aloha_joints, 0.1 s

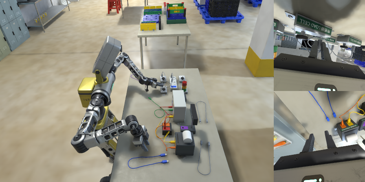R joints 81 96 -64 115 91 -87 30, 374 -442 238, 33 0 -94, 16 99 5, 34. L joints 64 79 -102 116 -8 -56 109, 478 416 61, 83 30 -47, -35 94 0, 12. Torso joints 395. Base. Camera 442 -1187 1208, -10 79 -60, 99 8 -7
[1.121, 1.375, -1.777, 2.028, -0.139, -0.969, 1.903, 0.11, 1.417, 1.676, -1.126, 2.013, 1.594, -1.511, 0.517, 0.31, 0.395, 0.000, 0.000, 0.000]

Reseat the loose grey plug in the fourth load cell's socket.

[1.111, 1.365, -1.779, 2.012, -0.153, -0.966, 1.918, 0.00, 1.417, 1.676, -1.126, 2.013, 1.594, -1.511, 0.518, 0.31, 0.395, 0.000, 0.000, 0.000]
